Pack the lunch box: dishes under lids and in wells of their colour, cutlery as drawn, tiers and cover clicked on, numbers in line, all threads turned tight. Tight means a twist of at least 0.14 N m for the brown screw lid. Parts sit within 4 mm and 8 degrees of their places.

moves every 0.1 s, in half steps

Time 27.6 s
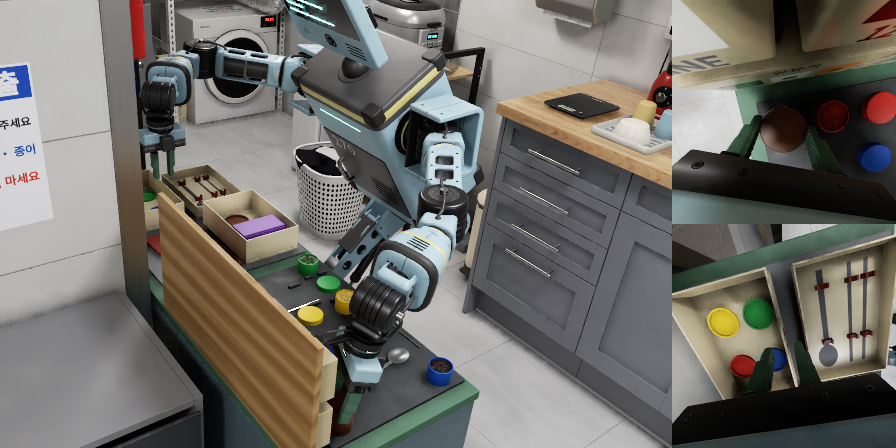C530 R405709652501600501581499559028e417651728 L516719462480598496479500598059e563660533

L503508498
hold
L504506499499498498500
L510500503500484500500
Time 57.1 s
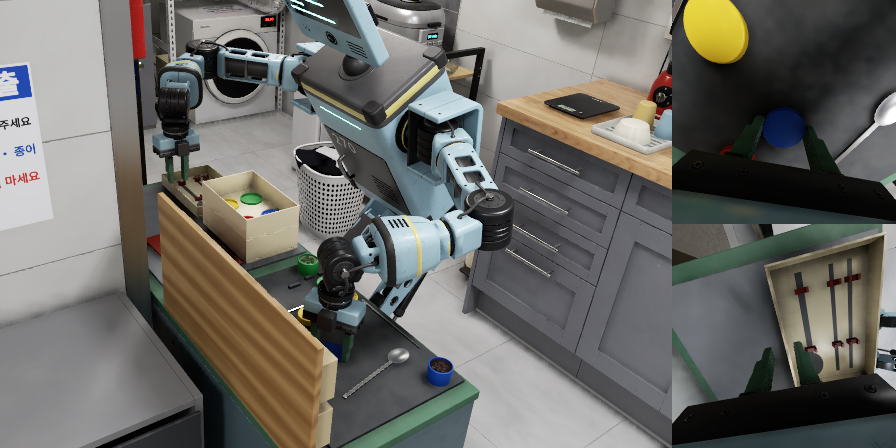C530 R413714657500600500581500559028e418654734 L513730508501600499591499458054e586662533

L502498499500500500490
L513488498500500500490
L530476498500500500490
L565466495
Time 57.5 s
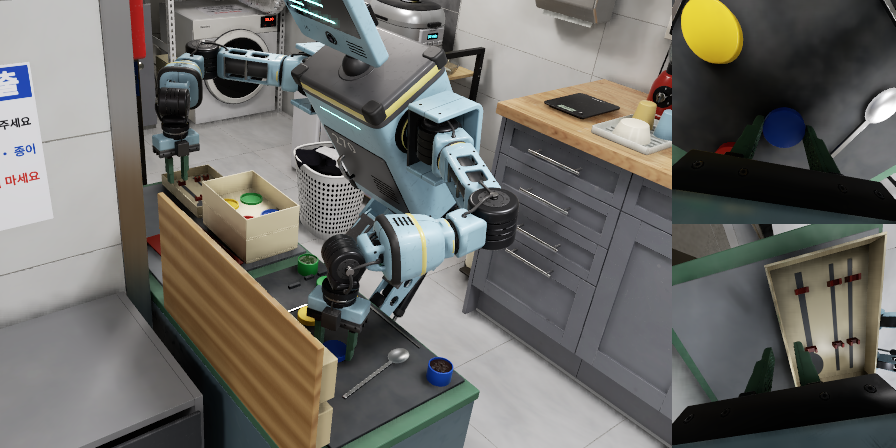C530 R413714657500600500581500559028e418654734 L516727508501600499591499458054e589661534

L599460491
L621460490
L628462490
L628462490
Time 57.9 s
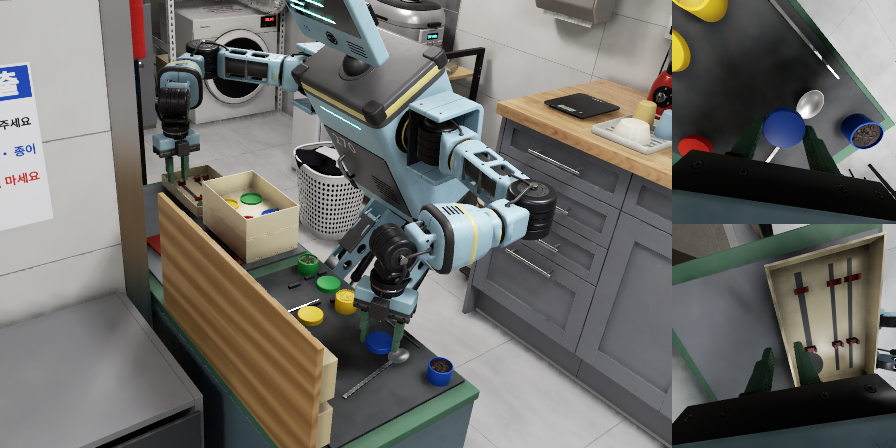C530 R413714657500600500581500559028e418654734 L537720506500600499591499458054e609657541

R500500500 L621464490
L593474493
L561484496e540502528
Re500494500 L530492498
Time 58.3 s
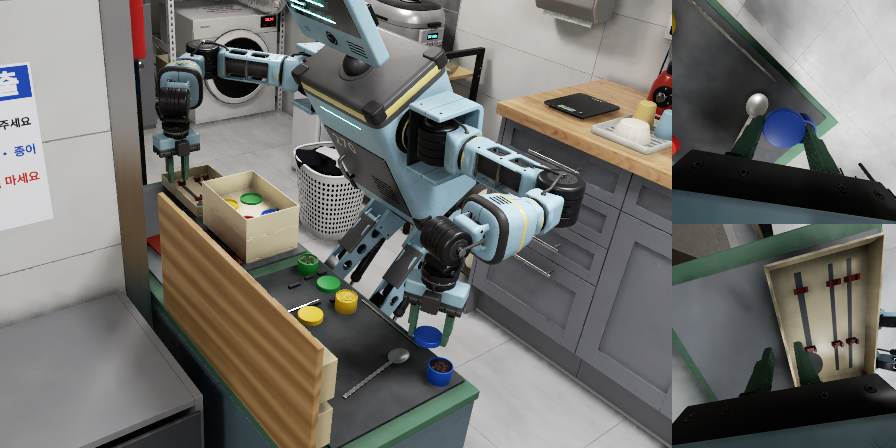C530 R413714657500600500581500559028e418654734 L561713504500600499591499458054e623656549

hold
hold
hold
Re501500502 L507500485491498504500e510508507
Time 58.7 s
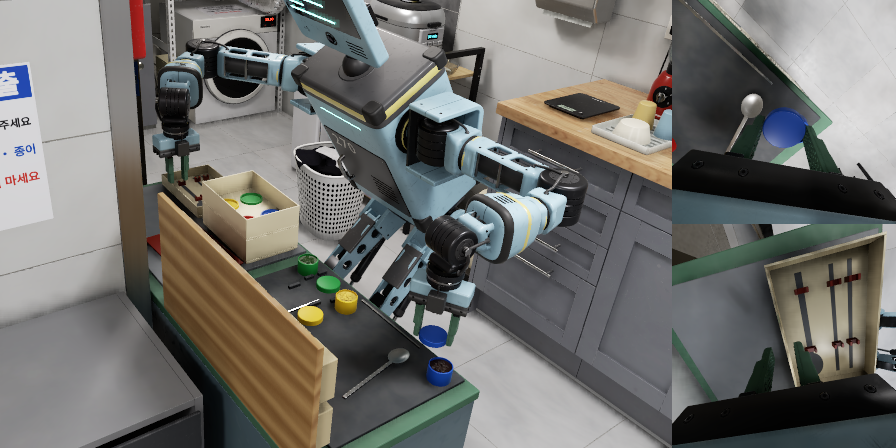C530 R413714657500600500581500559028e418653734 L562712504501600499591499458054e624655550

L516502471483498507500
L522512462480500510500
L522524465480500510500
L514528478486500505500
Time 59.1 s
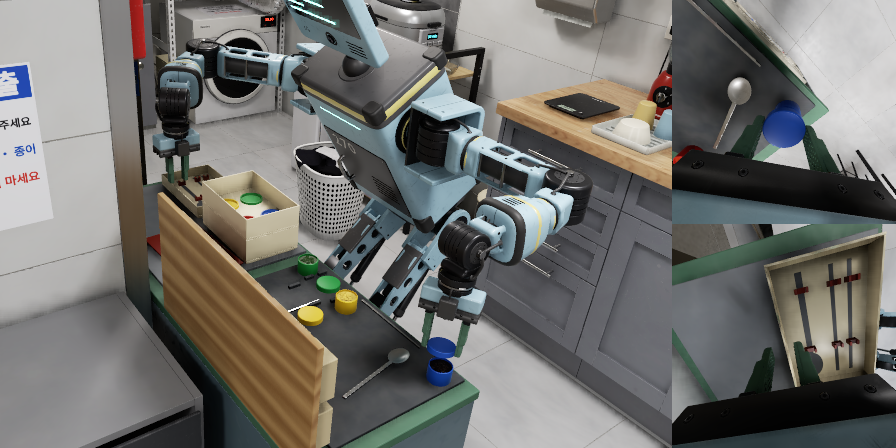C530 R413714657500600500581500559028e418653734 L566715497495599486591499459054e629656553

L504526492494500502500
L499524498
L500522500
L500516500
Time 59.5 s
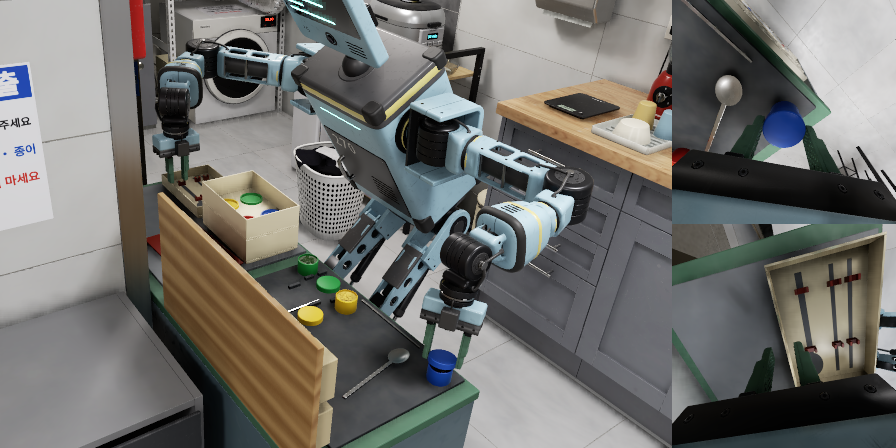C530 R413714657500600500581500559028e418653734 L566720496494598484591499459054e629656554

L500508497
L497502492
L495502489502500499500
L496502491509500496500
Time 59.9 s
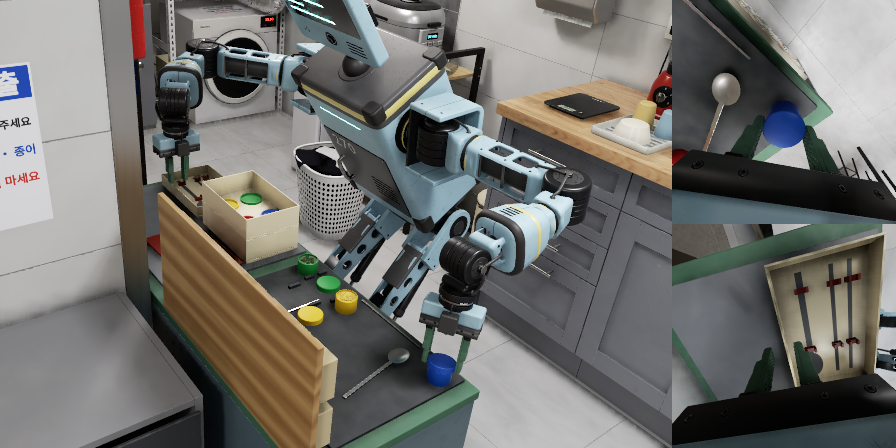C530 R413714657500600500581500559028e418653734 L566721495494598484591499459054e628656553

L498502497517500493500
L500504500520500490500
L500506500520500490500
L500510500
